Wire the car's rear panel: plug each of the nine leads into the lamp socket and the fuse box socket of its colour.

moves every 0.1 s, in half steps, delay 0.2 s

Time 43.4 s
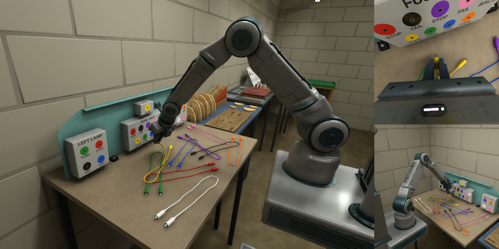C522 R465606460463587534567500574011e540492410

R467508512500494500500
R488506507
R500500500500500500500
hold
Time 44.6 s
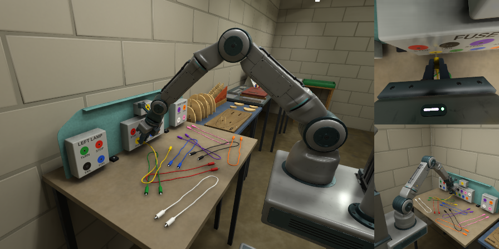C522 R449607461457587525551500586011e537499422

R483500510502500503500
hold
hold
hold
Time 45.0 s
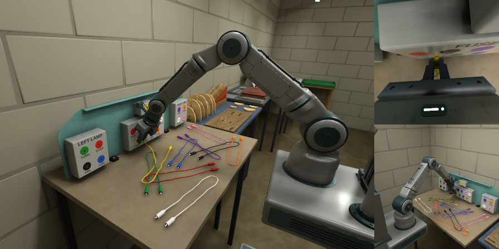C522 R447607462457587526551500586011e536501422

R488498507
R486498508
R486498508501500504500
hold
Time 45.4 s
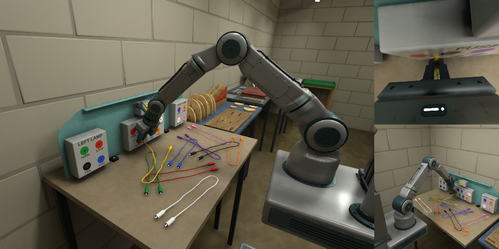C522 R447607462457587526551500586011e535501422

hold
R492500503500500503500
R500500500
R502500499501500502500
hold
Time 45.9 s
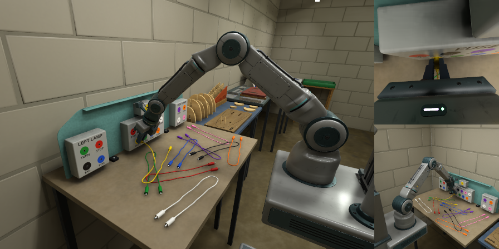C522 R447607462457587525551500586011e536501423

hold
R500500500499500498512
hold
hold
